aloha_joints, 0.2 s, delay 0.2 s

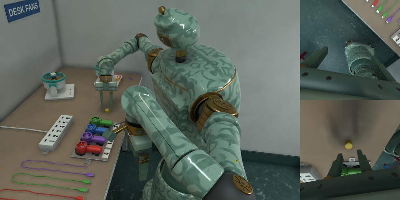R joints 99 98 -99 135 -107 75 -69, 352 -337 54, 6 34 -94, -98 17 0, 37. L joints 115 62 -78 138 -115 125 -146, 369 235 205, 0 0 -100, 0 -100 0, 110. Torso joints 191. Base. Camera 527 690 707, -33 -79 -51, -94 34 7
[2.013, 1.088, -1.357, 2.410, -2.005, 2.179, -2.543, 1.00, 1.720, 1.718, -1.731, 2.349, -1.859, 1.304, -1.200, 0.33, 0.191, 0.000, 0.000, 0.000]

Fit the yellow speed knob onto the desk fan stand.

[2.013, 1.087, -1.357, 2.410, -2.005, 2.179, -2.543, 1.00, 1.707, 1.713, -1.744, 2.337, -1.861, 1.279, -1.203, 0.33, 0.191, 0.000, 0.000, 0.000]
